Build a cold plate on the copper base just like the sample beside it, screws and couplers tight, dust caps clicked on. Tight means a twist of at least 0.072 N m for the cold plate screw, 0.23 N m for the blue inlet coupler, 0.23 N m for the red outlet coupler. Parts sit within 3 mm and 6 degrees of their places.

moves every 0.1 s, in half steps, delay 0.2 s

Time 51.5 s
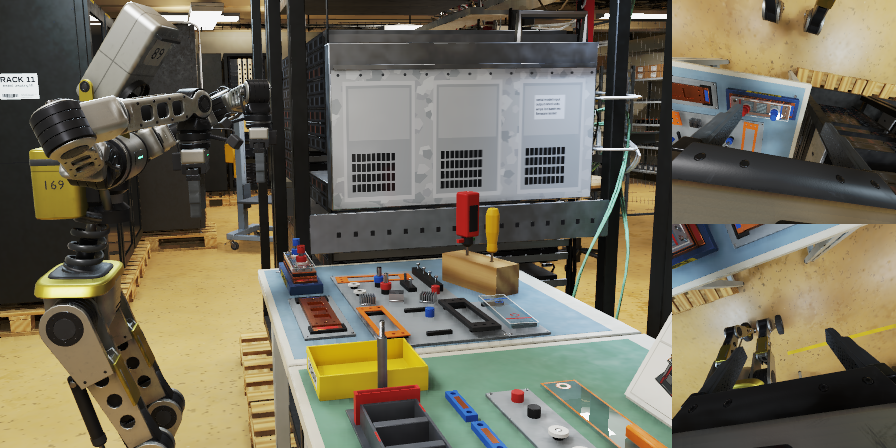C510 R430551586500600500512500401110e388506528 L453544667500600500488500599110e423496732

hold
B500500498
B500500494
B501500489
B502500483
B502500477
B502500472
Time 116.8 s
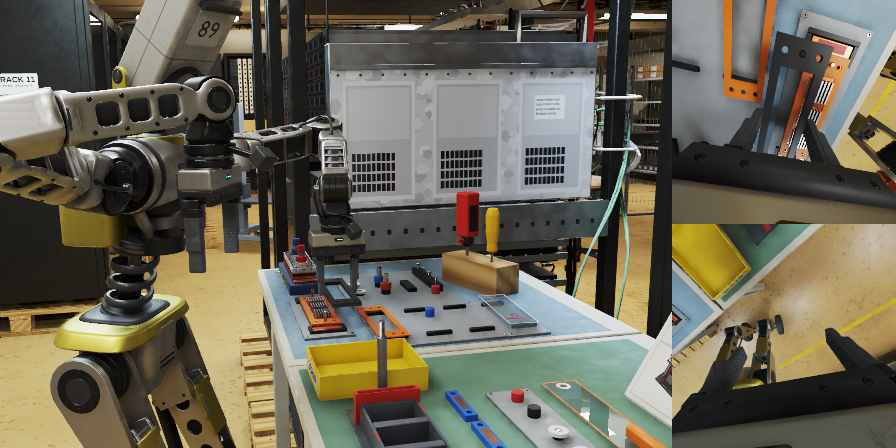C510 R459551474500600500479500402110e400506432 L500595583500600500402500481057e494516651

L465500494
L460504493
L467506495
L477508497
L488506498
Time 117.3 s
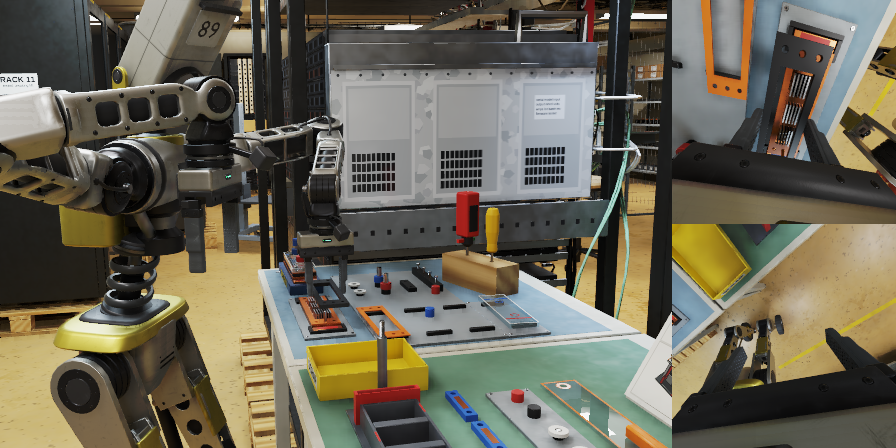C510 R459551473500600500479500402110e400506432 L493595582500600500402500482057e495517651

L497504499
L500506500
L500510500
L500516500
L500518500
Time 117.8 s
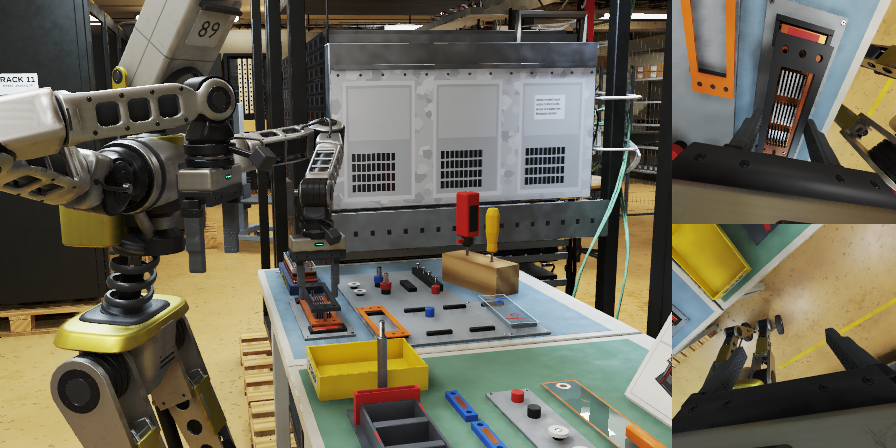C510 R459551473500600500479500402110e400506432 L490597582500600500402500482057e495518650

L500518500
L500518500
L500514500
hold
hold
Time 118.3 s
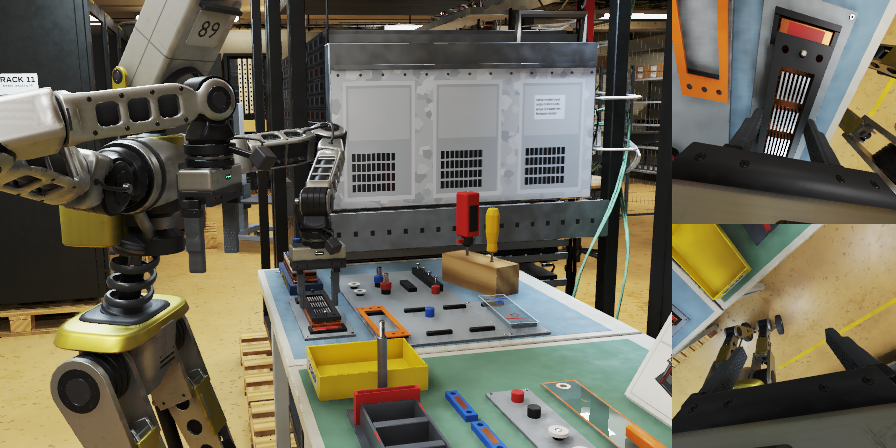C510 R459551474500600500479500402110e400506432 L490602582500600500402500481057e496520649

L498502501500502500514
L500502500500502500511
L500502500500500500500e501496497
Le501494497
L500498500
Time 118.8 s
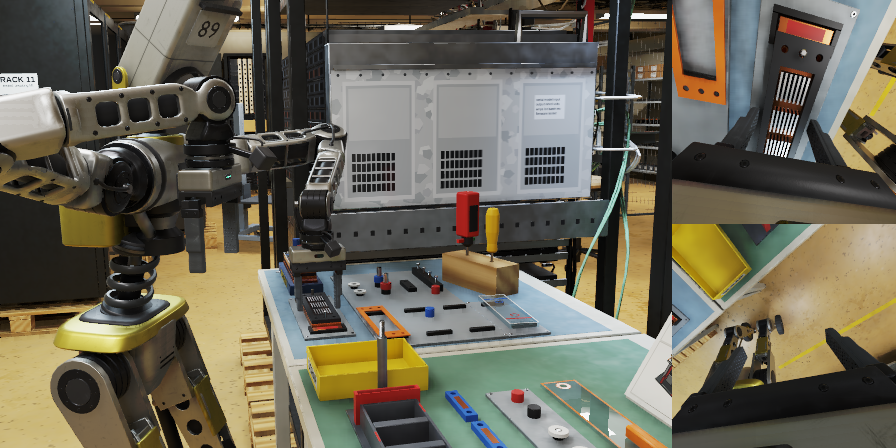C510 R459551474500600500479500402110e400506432 L490603582500600500402500482068e496521649

L500488500
L504476498
L519466489
L540462476500500500504
L567468458500498500500
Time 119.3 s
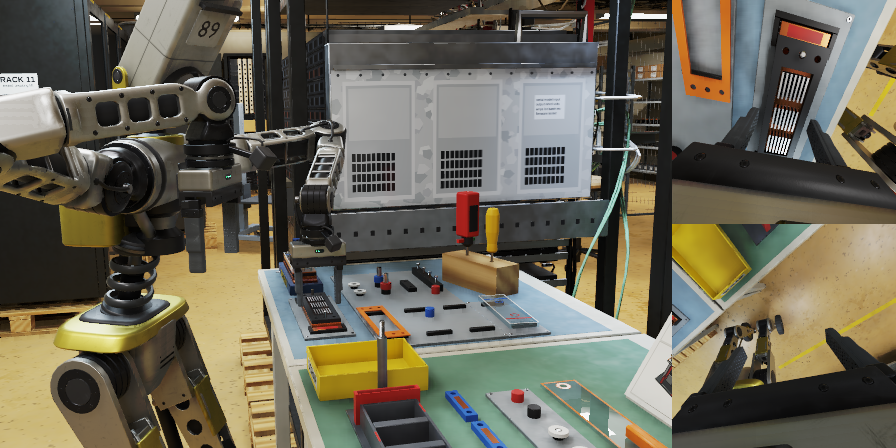C510 R459551474500600500479500402110e400506432 L491599582500600500402500482068e496519649

L590480446
L598490440e527496436
L593496443500498500500e524500435
L572500456e517504449
L548502470
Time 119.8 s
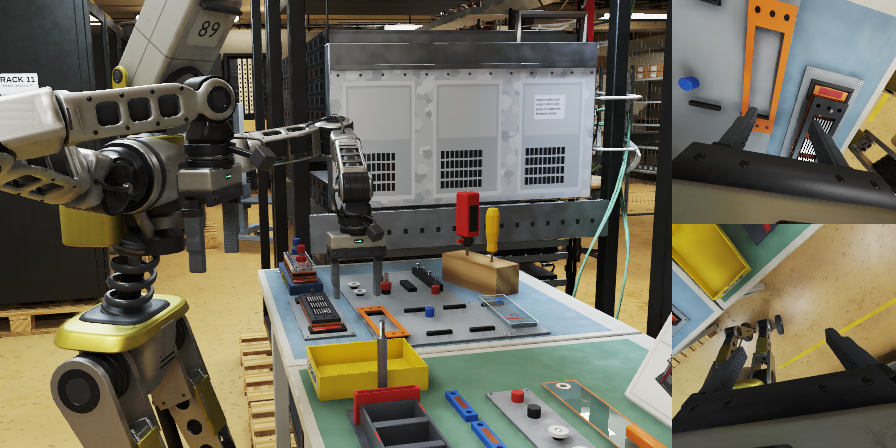C510 R459551473500600500479500402110e400506432 L512593568500600500402500481072e501516638

L524500485
L507500497
hold
hold
L503514501
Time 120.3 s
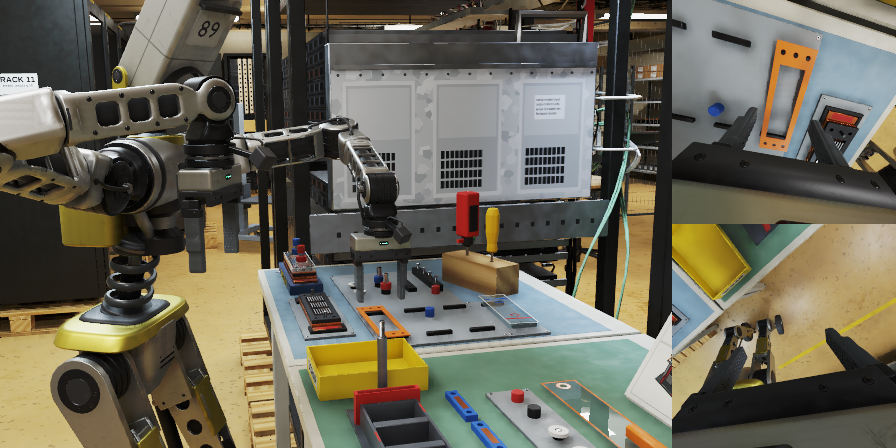C510 R459551474500600500479500402110e400506432 L521593563500600500402500480072e504517629

L503528501
L503536501
L503536501
L500532500
L500524500502498499500
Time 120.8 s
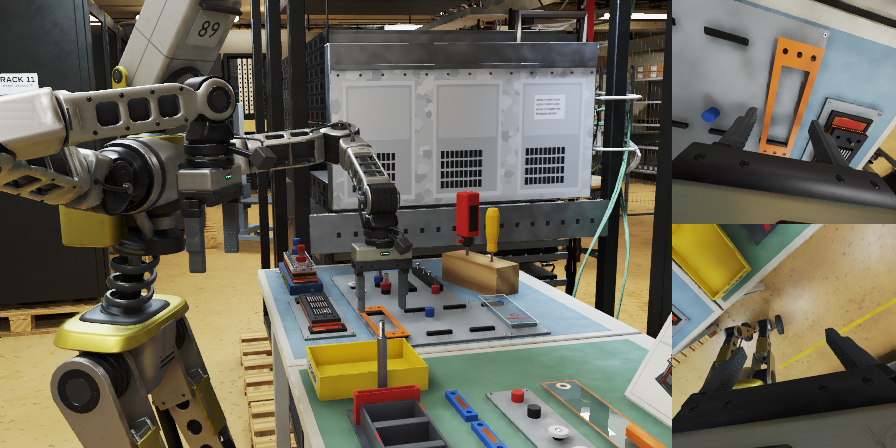C510 R459551474500600500479500402110e400506432 L522599563500600500402500480072e504519629

L500516500
L500510500
hold
L500502500500500500460
L500500500500500500460
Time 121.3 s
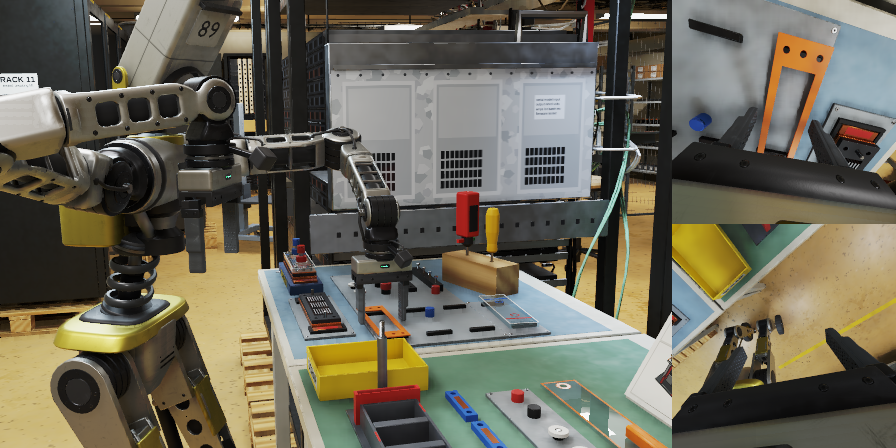C510 R459551474500600500479500402110e400506432 L522604563500600501402500479072e505523628

L500500500500500500460
L500500500500500500490
L500500500500500500490
L500500500500500500490
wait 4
L500482500
L497466503
L487462514
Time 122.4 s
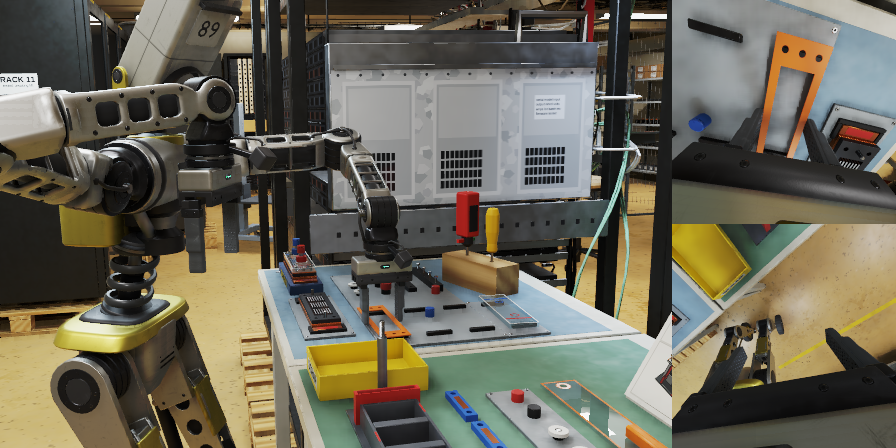C510 R459551474500600500479500402110e400506432 L522604563500600501402500479057e505523627

L471466528500502500500
L449478548
L434494563
L430500570501502502500e469490570
L434500563e469490559
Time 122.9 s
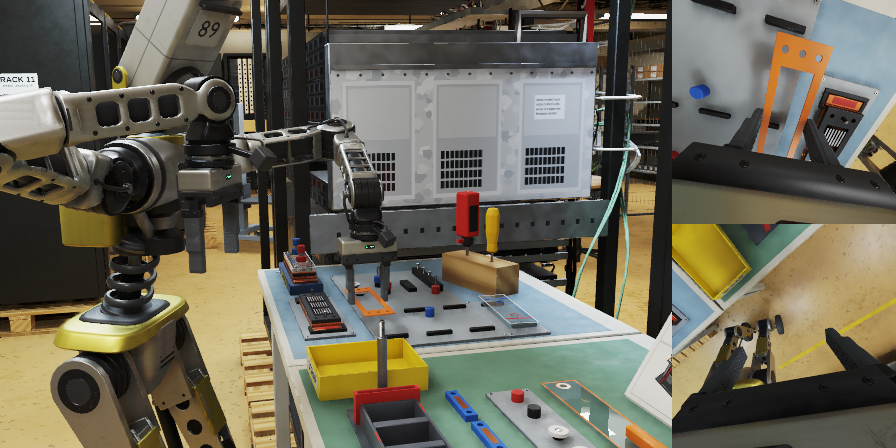C510 R459551473500600500479500402110e400506432 L513596571501600500402501480057e502518636

L452500545
L472502527
L488502512
hold
hold
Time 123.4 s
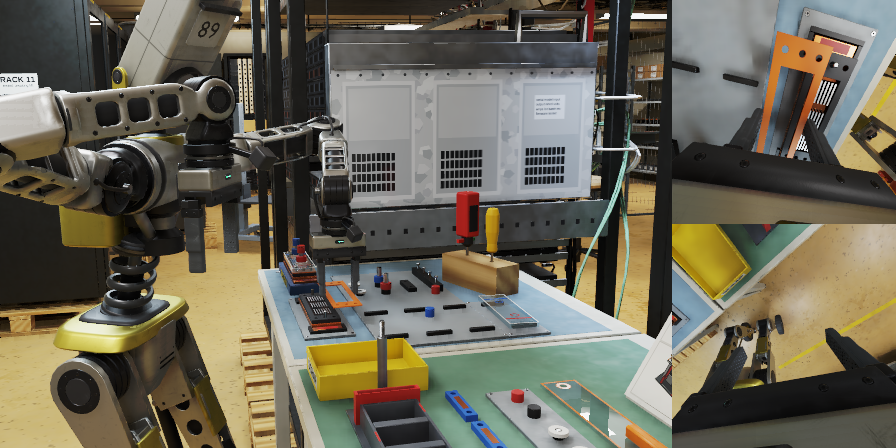C510 R459551474500600500479500402110e400506432 L500596584500600501402500481057e495516651

hold
L488500498
L476502495
L465502494
L459504491
L466504493500502500500
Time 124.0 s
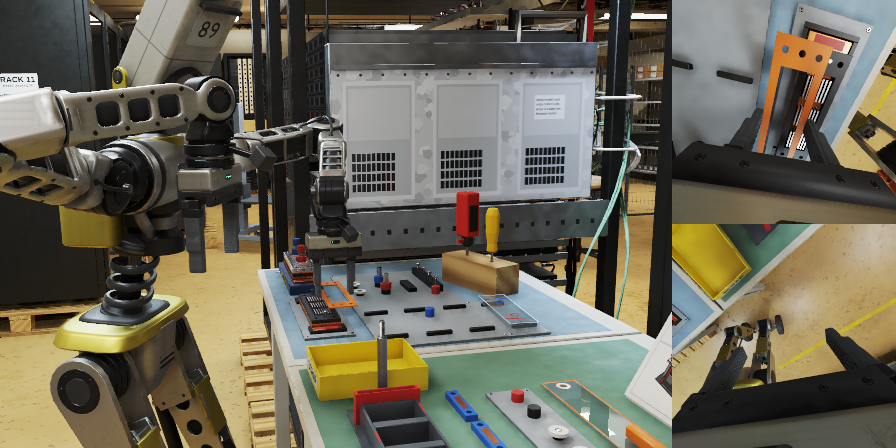C510 R459551474500600500479500402110e400506432 L498596584500600501402500481057e495516651

L479504496
L490504498
L497506499
L500508500
L500510500
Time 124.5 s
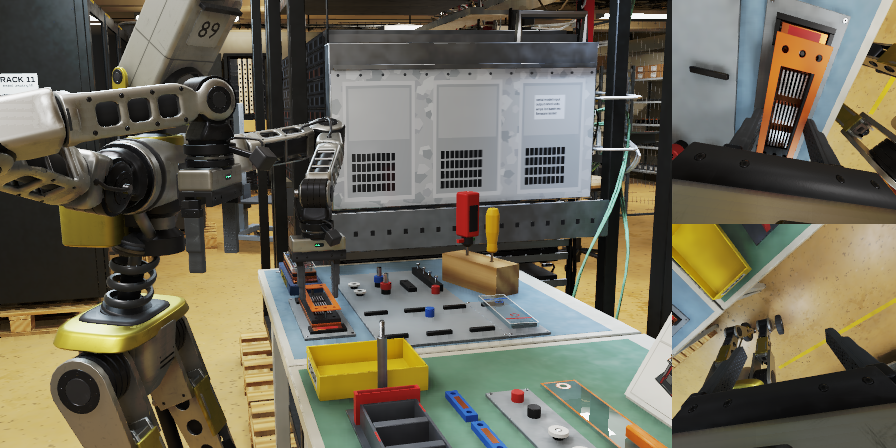C510 R459551474500600500479500402110e400506432 L490597582500600501402500482057e496517649

L500514500
L500514500
L500510500
L500506500
hold
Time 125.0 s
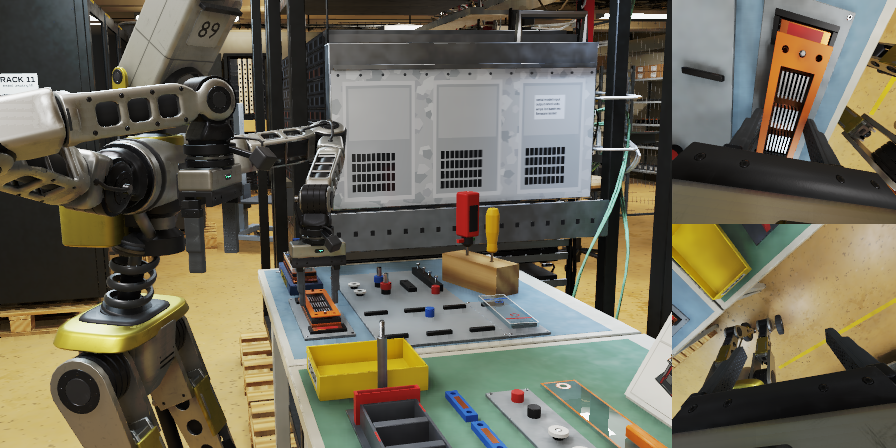C510 R459551474500600500479500402110e400506432 L490600582500600501402500482057e496519648

hold
hold
L500502500500500500514
L500502500500500500511
hold
hold
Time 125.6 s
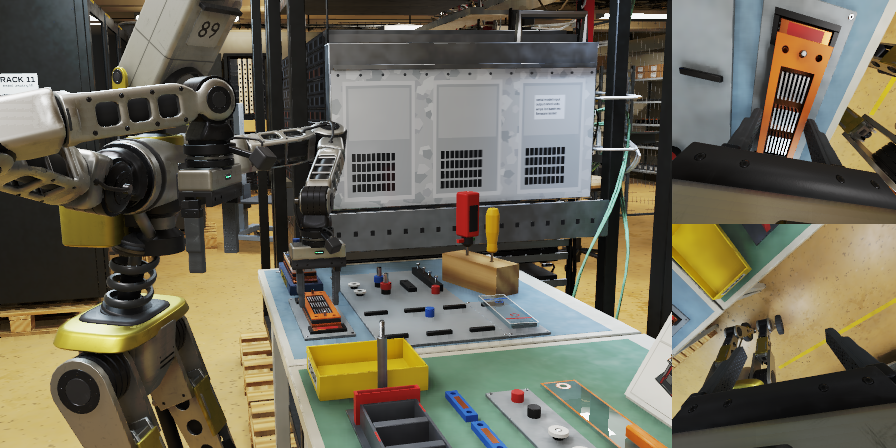C510 R459551474500600500479500402110e400506432 L490601582500600501402500482071e496519648

L501490502
L501474502
L515464509500498500500
L539460520500496500500
L565470535500494500504e474482535
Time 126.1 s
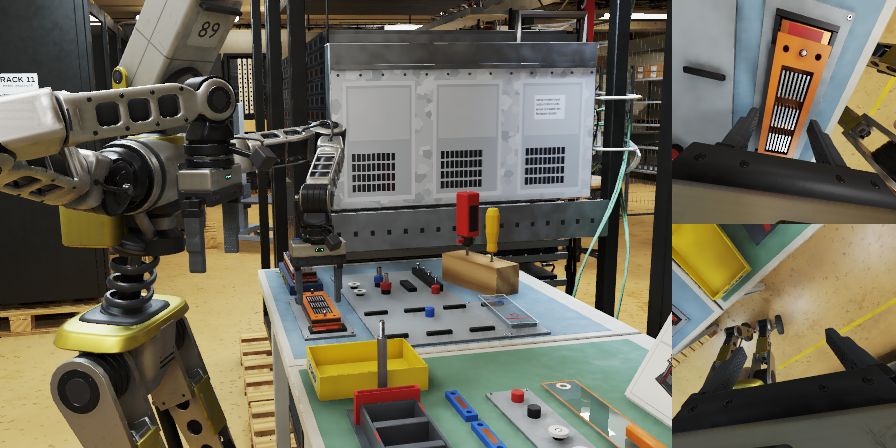C510 R459551474500600500479500402110e400506432 L490599582500600501402500482068e496518649

L588486547500494500500e474490535
L597498554500492500500
L598506556502492499500
L583514547502494499500
L560520533500496500500
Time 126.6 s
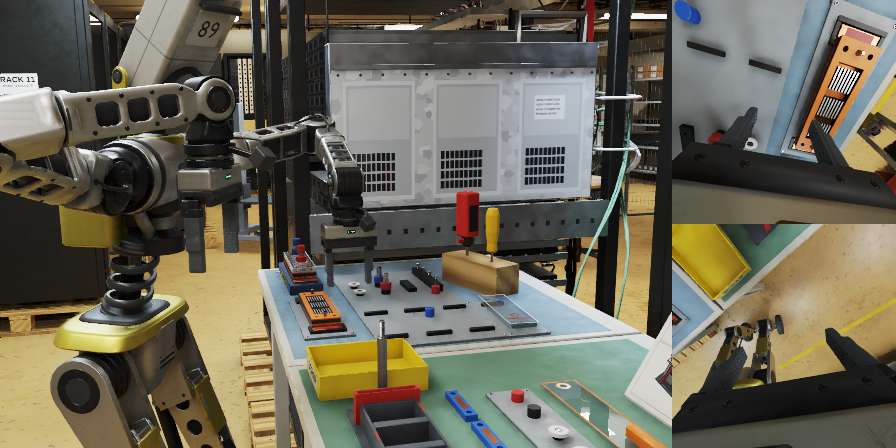C510 R459551474500600500479500402110e400506432 L512593594500600501403500476072e489516659

L535518520
L514510507501498497500
hold
hold
hold
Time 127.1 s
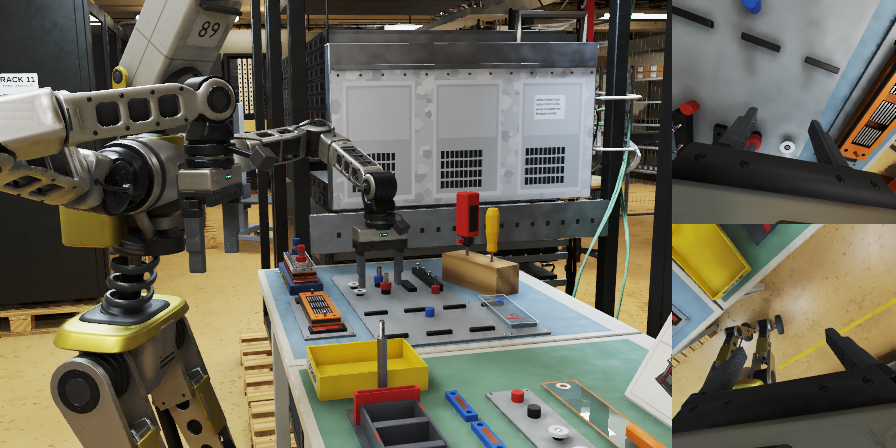C510 R459551474500600500479500402110e400506432 L524596600500600501404500473072e489518659

B500500496
B500500483
B500500466
R499500498 L501498497 B500500451
R497500499 B500500441
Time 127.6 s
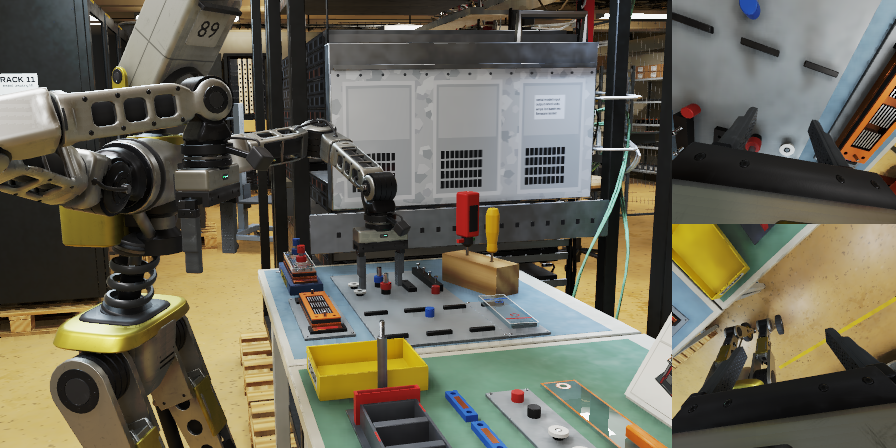C510 R457551473500600500477500403110e397506433 L524596598500600501403501475072e491518657

B500500436
B500500438
B500500446
R500500500 B500500458
B500500474
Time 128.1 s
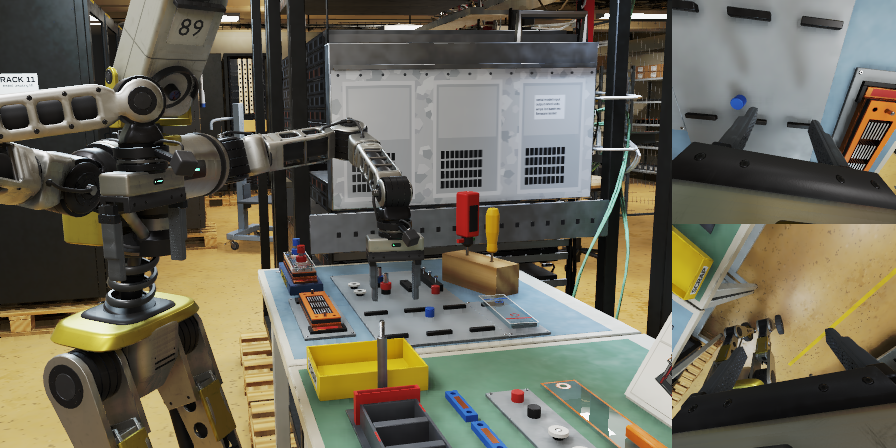C510 R436551464500600500456500410110e370507438 L530596571501600501400501496072e510518636

R502500499
R503500501 L499502503
hold
L501500502
hold
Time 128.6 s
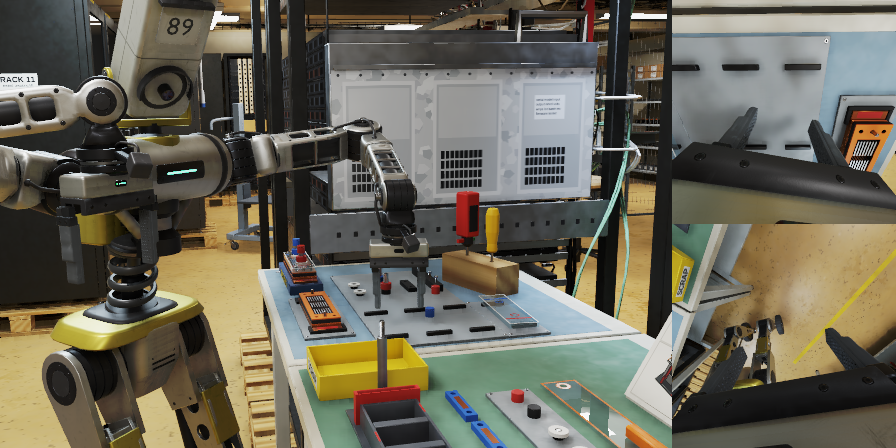C510 R428551462500600500449500414110e359506441 L530596561501600501400501505072e516518627

hold
L514498503
L534496507500498500500
L562494512500494500500
L586492517500492500500
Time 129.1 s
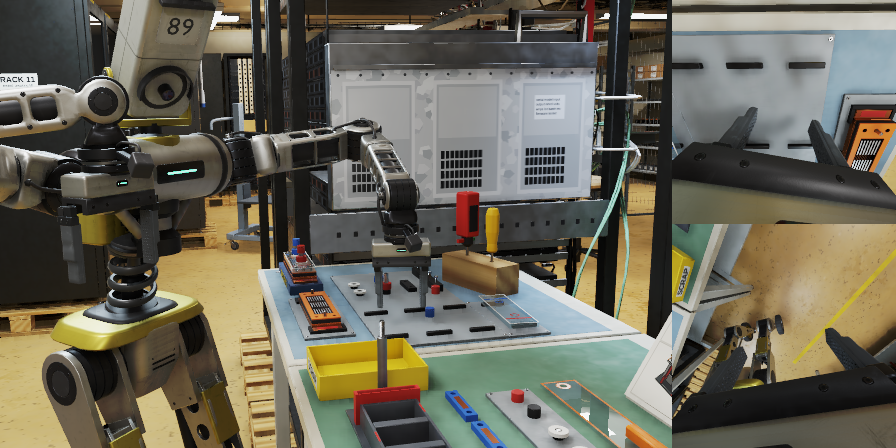C510 R428551462500600500449500414110e359506441 L532596562501600501400501505072e516518628

L605490520498492501500
L616490522498492501500
L620492525500492500500
L617494524499492498500
L605496520499492498500
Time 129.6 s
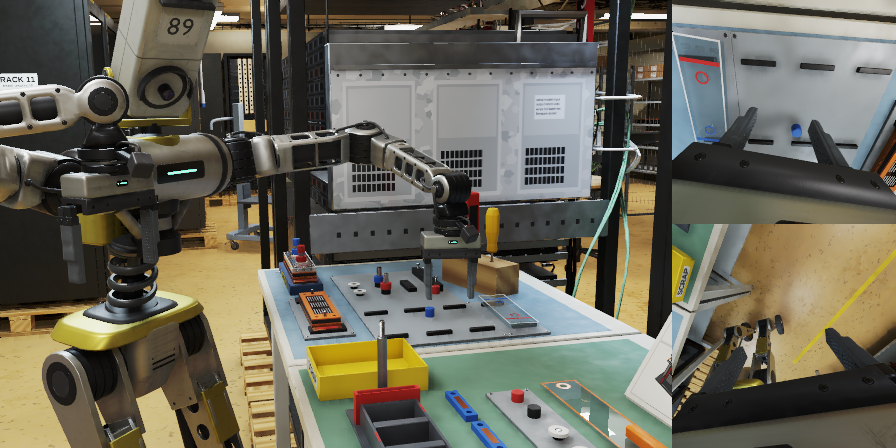C510 R428551462500600500449500414110e359506441 L559594567499600500400499497072e518520624

L592498517500494500500
L571500513502496499500
L547502508501496497500
L526500504
L512500502
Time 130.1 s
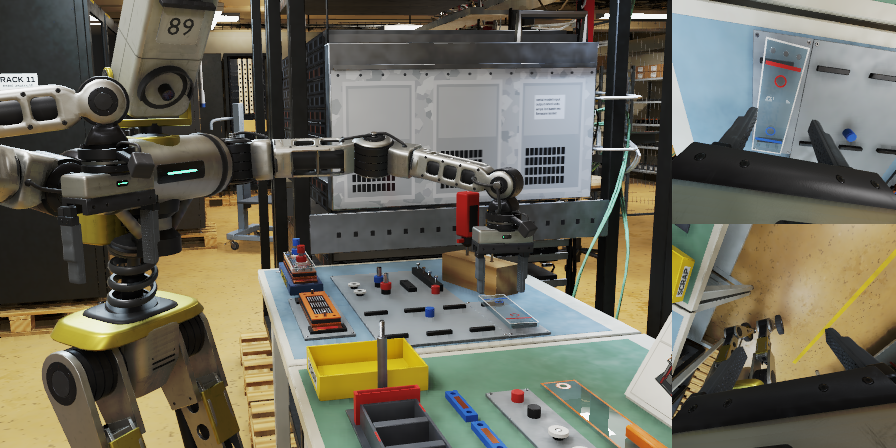C510 R428551462500600500449500414110e359506441 L584593572499600500400499491072e521525607

hold
L500500500
hold
hold
L500512500
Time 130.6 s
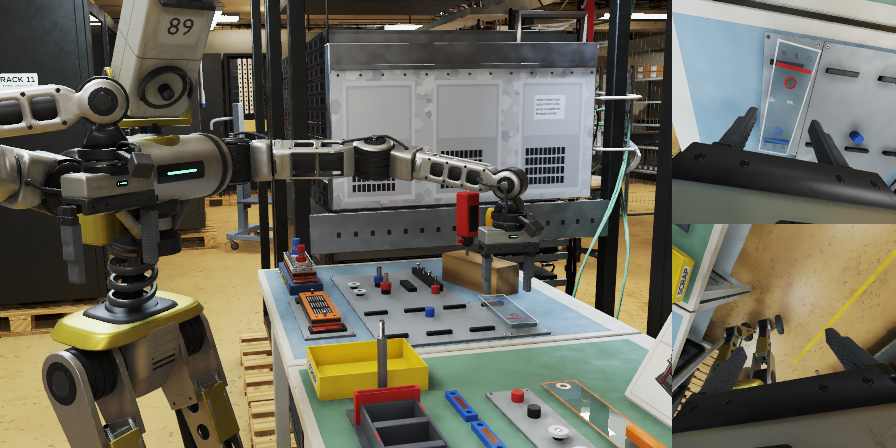C510 R428551462500600500449500414110e359506441 L586593572500600500400500490072e521527603

L501526502
L501534502
L500536500
L499532498
L499524498
